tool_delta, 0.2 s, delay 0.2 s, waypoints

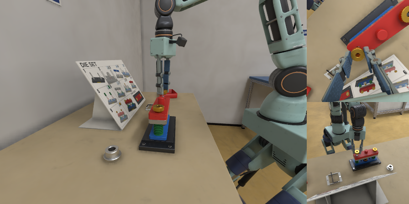R 38 115 544, -1 100 0, -55 0 -84, 33. Base. Camera 272, 0 30 95, 100 1 0

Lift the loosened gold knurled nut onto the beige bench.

R450464511500501579467 B501500500
